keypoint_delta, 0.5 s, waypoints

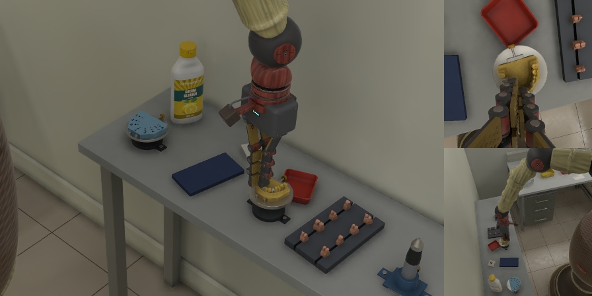R 114 855 991, 1 100 0, 59 0 -81, 0. Camera 947, 3 63 78, 100 -5 0

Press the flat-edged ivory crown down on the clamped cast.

R499516500499499500499499500
